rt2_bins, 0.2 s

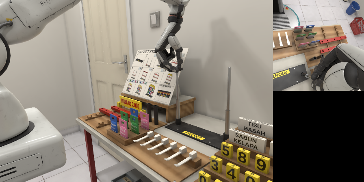R 748 79 270, 27 -32 -91, -58 70 -42, 0, tips 21 57 176, 33 73 177, 9 79 177, -14 57 91, -30 55 82. Base. Camera 89 -514 376, 57 79 -22, 80 -60 -7

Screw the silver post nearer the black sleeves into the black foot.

0 128 128 128 128 128 128 255 129 133 126 128 125 127 128 125 127 128 128 126 128 129 126 128 128 128
